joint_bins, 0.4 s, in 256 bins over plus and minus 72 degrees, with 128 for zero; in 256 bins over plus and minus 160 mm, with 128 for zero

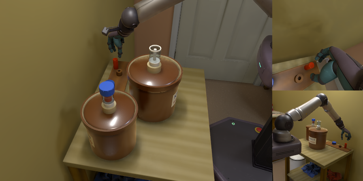R joints -7 63 9 58 -52 43 79, 763 73 113, -1 0 -100, 82 -58 -1, 45, tips 15 17 125, 24 77 125, 6 77 125, -10 40 66, -21 39 60. Torso joints 626. Base. Camera 370 867 670, 25 -69 -68, -94 -34 0

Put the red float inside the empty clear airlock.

128 133 127 124 128 126 127 119 128 128 128 128 128 128 128 128 128 128 128 128 128 128 128 128 128 128 128
